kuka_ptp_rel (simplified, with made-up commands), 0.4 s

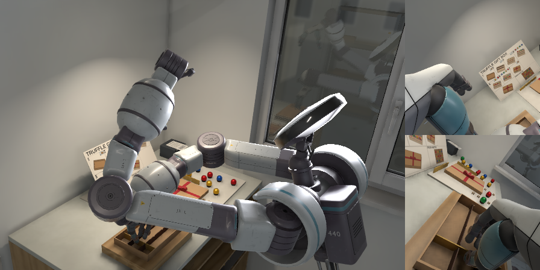R joints 113 -14 -106 72 -93 115 -10, 620 232 936, 2 -7 -100, 9 -99 7, 14, tips 21 41 154, 34 76 154, 9 75 154. L joints 123 45 -49 111 78 -115 56, 620 192 1435, 0 0 -100, -100 0 0, 119, tips 21 14 152, 30 -130 154, 6 -130 154. Torso joints 476. Base. Camera -295 1077 1971, 55 -72 -42, -77 -63 7

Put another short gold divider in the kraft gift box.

R: PTP_REL {A1 3.62, A2 7.44, A3 0.15, A4 5.66, A5 0.65, A6 -0.74, A7 -2.89}
R: GRIP(14.1)
L: PTP_REL {A1 -0.10, A2 -0.05, A3 -0.09, A4 -0.11, A5 -0.11, A6 0.09, A7 -0.08}
